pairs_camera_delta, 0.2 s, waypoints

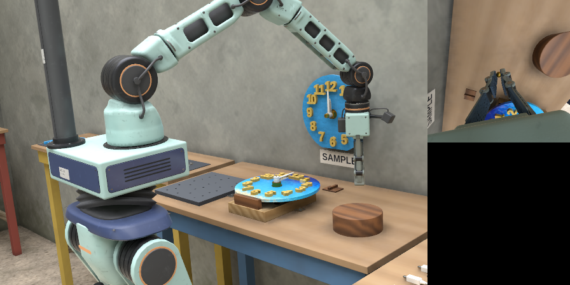R 395 94 1547, 8 97 21, -25 23 -94, 11. Base. Camera 535, -8 -97 -21

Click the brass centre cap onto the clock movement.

position x=-26 y=-46 z=-4 rotation rx=+0.3 ry=+0.0 rz=+0.2 grip=-11 | base forward=+0 left=+1 turn_left=+0.0
